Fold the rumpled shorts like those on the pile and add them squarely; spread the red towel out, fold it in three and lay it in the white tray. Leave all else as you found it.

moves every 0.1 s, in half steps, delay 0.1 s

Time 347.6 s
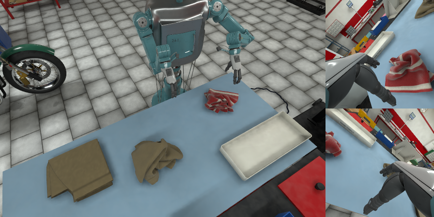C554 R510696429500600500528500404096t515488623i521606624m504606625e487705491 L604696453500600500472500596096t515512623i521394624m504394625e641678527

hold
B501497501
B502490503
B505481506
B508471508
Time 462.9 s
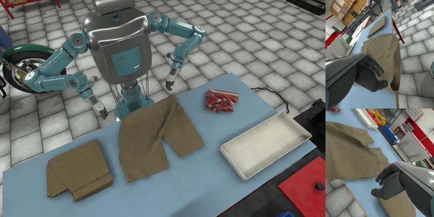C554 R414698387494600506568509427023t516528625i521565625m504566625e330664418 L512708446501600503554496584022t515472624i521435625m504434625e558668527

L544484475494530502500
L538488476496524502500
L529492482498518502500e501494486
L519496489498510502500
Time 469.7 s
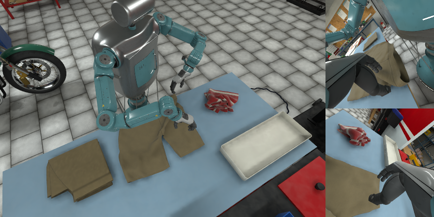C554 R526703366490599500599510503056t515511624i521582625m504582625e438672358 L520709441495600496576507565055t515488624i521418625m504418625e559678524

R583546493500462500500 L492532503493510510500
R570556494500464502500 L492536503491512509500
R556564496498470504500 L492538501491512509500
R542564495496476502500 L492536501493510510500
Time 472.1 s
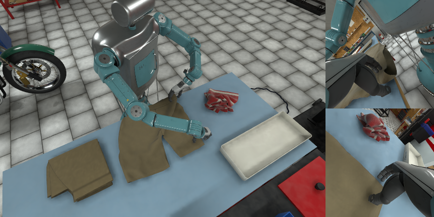C554 R549733363487599494589514543056t515511624i521582625m504582625e467676375 L516733441482598489582521553056t515489624i521418625m504418625e551691527

hold
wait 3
Rt500506500i500495500m500495500 Lt500495500i500505500m500505500
hold
R498502498i500495500m500495500 L498504498500500498500t500495500i500505500m500505500
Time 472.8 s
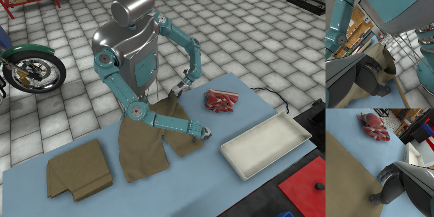C554 R549734364487599494589514543054t515512624i521582625m504581625e467677375 L516733441483598489582521553055t515488624i521418625m504418625e551691527

R498502498t500504500i500495500m500495500 Lt500496500i500505500m500505500
Rt500504500i500495500m500495500 Lt500496500i500505500m500505500
R498502500t500504500i500495500m500495500 Lt500496500i500505500m500505500
R498502500t500504500i500496500m500495500 L498502500t500496500i500505500m500505500
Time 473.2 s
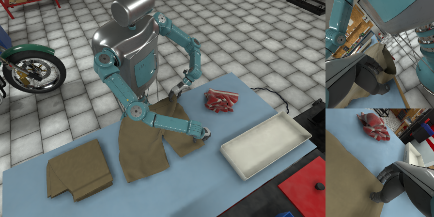C554 R549734363487599494589514543042t515518624i521575625m504574625e467677375 L516733441484598489583520553043t515483624i521425625m504425625e551691527

Rt500504500i500496500m500495500 Lt500496500i500505500m500505500
R500502498t500504500i500496500m500495500 L498504500t500496500i500505500m500505500
R498502498t500505500i500496500m500495500 Lt500496500i500505500m500505500
R498502500500500498500t500505500i500496500m500495500 L500504500502500498500t500496500i500505500m500506500
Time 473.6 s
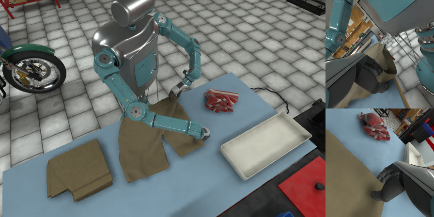C554 R548734363487599494589514543033t515522625i521570625m504568625e467677375 L516733441484598489583520553033t515479624i521431625m504430626e551692527

Rt500505500i500496500m500495500 L498504498t500496500i500505500m500506500
R500504498t500505500i500496500m500495500 Lt500496500i500505500m500506499
Rt500506500i500496500m500495500 L500504500t500496500i500505500m500507499
R498502500t500506500i500496500m500494500 L500504500t500496500i500505500m500507499
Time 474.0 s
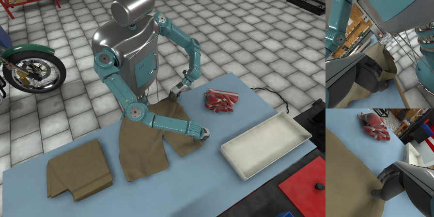C554 R548734363488599494589513543023t516526625i521565625m504563626e466677374 L515734441484598490583519553023t516475624i521438626m504435626e551691526

R498504500t499507499i500496500m500494499 Lt500495500i500506500
R498504500502500500500t500507499i500495500m500494499 Lt500495500i500506500m500506499
R500504500t500503499i500495500m500494499 L500506500500500498500t499495500i500506500m500506499
Ri500494500 Lt499494500i500507500m500506500
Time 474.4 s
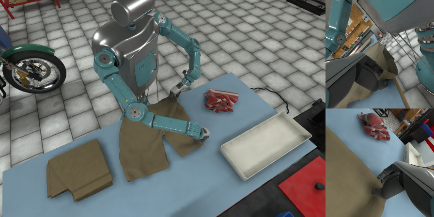C554 R548734363488599494589513543016t515529625i521561626m504558626e466677374 L515734441484598490583519553016t516472625i521443626m504439626e551692526

R498504498i500494499m501494499 L498506500t499495500i500507500m500506500
Ri500493499m501494499 Lt500494500i500507498m500507499
R498506498t500503499i500493499m500494499 Lt500493500i500506498m500502499
R498506500m500494500 L500508500502500498500t500496499m500503498
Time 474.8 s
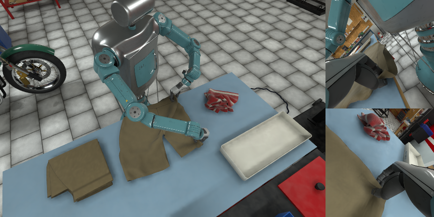C554 R547734363488599495589513543011t516529625i521556625m504554626e466677374 L515734441485598489583518553007t515468625i521449626m504443627e551692526

R498506500t499502500i500494500m500494500 Lt501484495i499508497m501508497
Rt499502500i500494499m500494499 Lt503474490i498515493m501512495
Ri500494499 Lt504467486i497519490m501514494
R498508498500500500500t500509498i499495498m500495498
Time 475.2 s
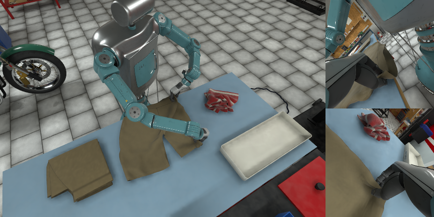C554 R547734363488599495589513543009t516527625i522552626m504550627e466678374 L515734441486599490583517553003t515467625i521452625m504445626e551692526

Rt501521494i498489495m501492496
Rt502531489i498483492m502489494
Rt503533487i498482491m502489493
Rt503532488
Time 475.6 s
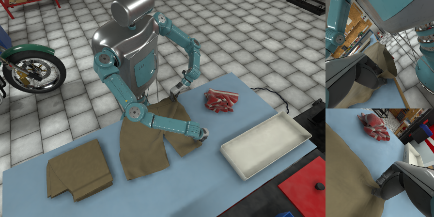C554 R547734363489599495589512543004t516529624i520548625m504548626e465678374 L515734441486598490583517553001t515467625i522452625m504448625e551692526

hold
hold
Rt502531488
R500506498i498480490 L502506500
R500494498 L502498500502500500500
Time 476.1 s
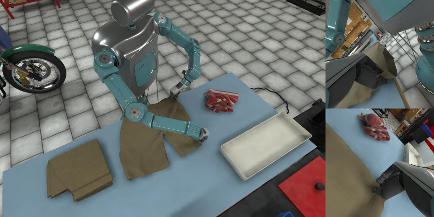C554 R547734363489599495589513543003t516531624i521550625m502548626e465678374 L514734441486598490583517553001t515466625i522452625m504448625e551692526

R500480496502500498500m503489494 L500486502
R499460492502500496500 L498472500502500498500
R495446490502500496500 L496462500
R493440488502500496500e481474477 L492456499502500498500
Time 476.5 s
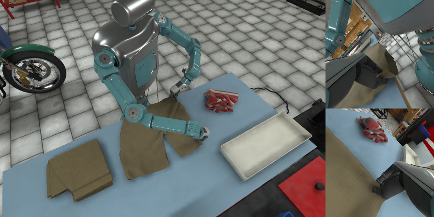C554 R547728362490599496590511543003t516531624i521550625m504548626e464677372 L514730441487599491583516553000t515466625i522452625m504450624e552690525

R491438485502500496500 L490454499504500498500
R487436485502500494500 L488452497e515474485
R483440483502500494500 L486454497502500498500
R479444481502500496500 L482456497502500496500
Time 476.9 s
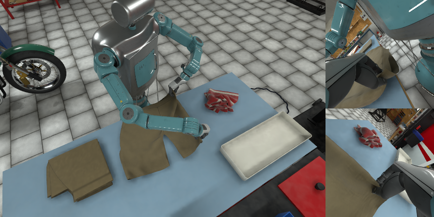C554 R545715359494600497590507543003t516532624i521550625m504548626e460672367 L512720440488599493583514553000t515466625i522452625m504450624e555686523

R473448478502500496500 L476458494502500496500
R468450474502500496500 L473460490502500498500
R462452472502500496500 L469464490502500498500
R460456471502500496500 L467466488502500496500
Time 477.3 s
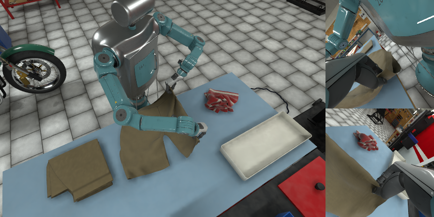C554 R539704354497600498590504543003t516532624i521550625m504549626e454669363 L507711439490599495584511554000t515466625i522452625m504451624e556682518

R460464473502500496500 L467472488
R465474478502500496500 L471478490502500498500
R475482482 L478484493
R487488491 L490492497
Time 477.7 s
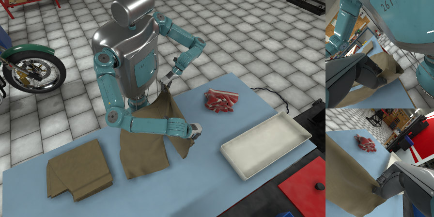C554 R531697348500600500590500543003t516532624i521550625m504549626e446667359 L500705437493600496584508554000t515466625i522452625m504451624e556680510

L496498500
hold
hold
hold
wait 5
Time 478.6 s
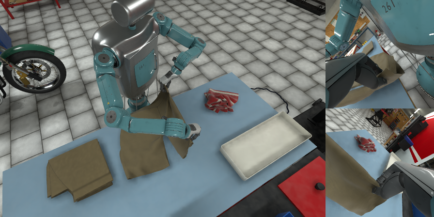C554 R530696348500600500590500543003t516532624i521550625m504549626e446666358 L500705437492600496584509554000t515466625i522452625m504451624e556680510

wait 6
B498498500
B493489500
B485477500
B478465500
B472456500
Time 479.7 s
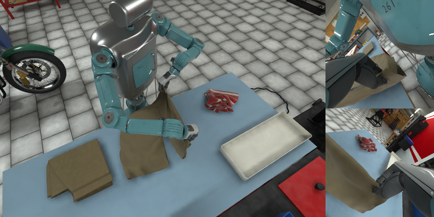C554 R526696346499600500590501543003t516532624i521550625m504549626e441666356 L495705435492600496584509554000t515466625i522452625m504451624e551680508

B469452500
B469452500
B472456500
B476464501
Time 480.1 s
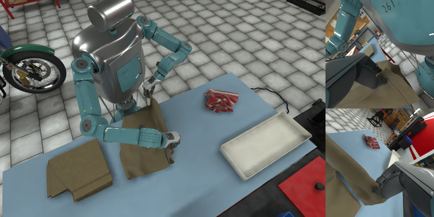C554 R503696337500600500590500543003t516532624i521550625m504549626e419666347 L472705425492600496584509554000t515466625i522452625m504451624e529680498

B483475501
R504500502500500500500 B492487500
hold
hold
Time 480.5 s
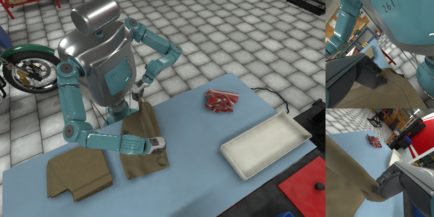C554 R489696331500600500590500543003t516532624i521550625m504549626e405667342 L459705420493600496584508554000t515466625i522452625m504451624e516680493

hold
hold
hold
hold
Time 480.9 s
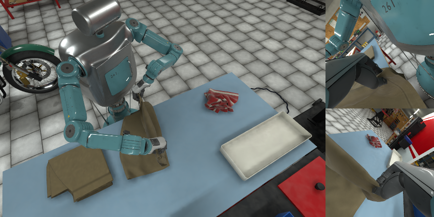C554 R490696331500600500590500543003t516532624i521550625m504549626e406667342 L460705420492600496584509554000t515466625i522452625m504451624e516680493

hold
hold
hold
hold
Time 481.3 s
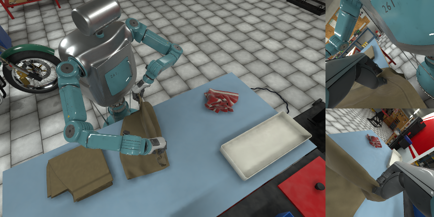C554 R490696331500600500590500543003t516532624i521550625m504549626e406667342 L460705420492600496584509554000t515466625i522452625m504451624e516680493

hold
hold
hold
hold
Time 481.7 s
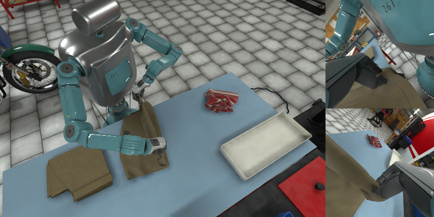C554 R490696331500600500590500543003t516532624i521550625m504549626e406667342 L460705420492600496584509554000t515466625i522452625m504451624e516680493

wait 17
R508506502 L498502500
R514514505500502500500 L498504500
R518522507500504500500 L496508500500500498500
R520526507500504500500 L494512500
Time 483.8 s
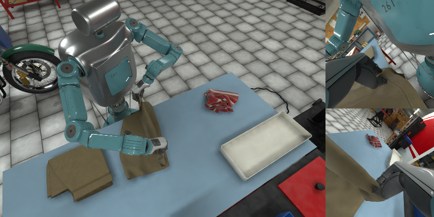C554 R492698332500600500590500543003t516532624i521550625m504549626e407667342 L460706420492600496584509554000t515466625i522452625m504451624e516680493

R514530505500504498500 L488514499500500496500
R504532500500504498500 L486516497
R488530493500502496500 L480516495502500496500
R479528489502502494500 L476516493502500496500
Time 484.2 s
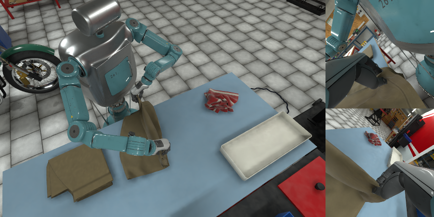C554 R494704333501600500592499540003t516532624i521550625m504549626e408670344 L458709419495600496584507554000t515466625i522452625m504451624e515681492

R471528486502502494500 L473518488502500496500
R465528484502502494500 L471520488502500496500
R461528482502500494500 L471520488502500496500
R461528480502500494500 L471522488502500496500
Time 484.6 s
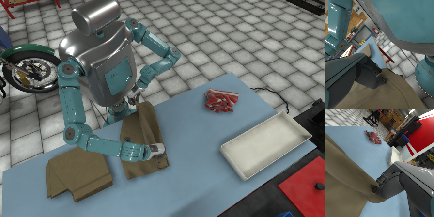C554 R488711330505600502592494539003t516532624i521550625m504549626e398675343 L451713417498600498584503554000t515466625i522452625m504451624e512683486

R463528482502502496500 L471522488502500496500
R467528484502502496500 L475522490502500496500
R469528484502500494500 L476524493502500496500
R471530486502500494500 L478526493502500496500
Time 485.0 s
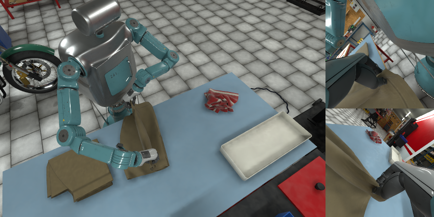C554 R481716326508600503592491538003t516532624i521550625m504549627e392677343 L446717415500600500584500554000t515466625i522452625m504451624e509685482

R471530486502502496500 L478526493502500496500
R469530486502502496500 L478526493502500496500
R469530486 L480528493502500496500
R471530488500500496500 L480530493502500496500
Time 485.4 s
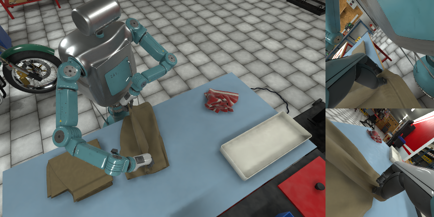C554 R474723323512599505592486537003t516532624i521550625m504549627e385680343 L441724413504600502584496554000t515466625i522452625m504451624e505687477

R473528488500500494500 L482528495502500496500
R475524488502502496500 L484524495502500496500
R480520493502502498500 L488520495502500496500
R486514493500500498500 L492516498
